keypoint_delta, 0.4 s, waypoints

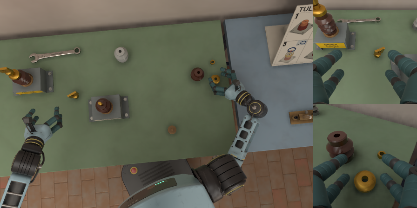R 266 1084 263, -58 44 69, 76 0 65, 53, tips 19 -35 131, 19 34 131, -19 34 131, -19 -34 131. L -408 938 87, -6 67 74, 100 0 8, 70, tips 19 43 131, 19 -43 131, -19 -44 131, -19 44 131. Base. Camera 1127, 0 99 13, 100 0 0

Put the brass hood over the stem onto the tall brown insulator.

R496519504497500497504500503t500500500i500500500m500500500r500500500 L500500500495500499504500500t500500499i500500500m500501500r500500500 B500500500
